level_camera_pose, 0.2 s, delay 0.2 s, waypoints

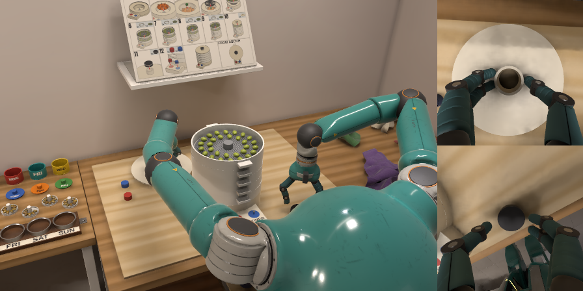R 263 815 1008, 0 100 1, 99 0 -12, 62, tips 0 -40 145, 12 39 147, -12 39 146. L -191 830 1240, -16 91 38, 92 0 38, 48, tips 0 33 146, 12 -32 147, -12 -32 147. Base. Camera 874, 1 52 85, 100 -1 0
R566704502500600501599500488062t500500500i500500500m500500500 L452707560484591538592500538048t500500500i500500500m500500500 B500500500

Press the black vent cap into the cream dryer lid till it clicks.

R566704502500600501599500487062 L452708560485591538593499538039t500495500i500505500m500505500
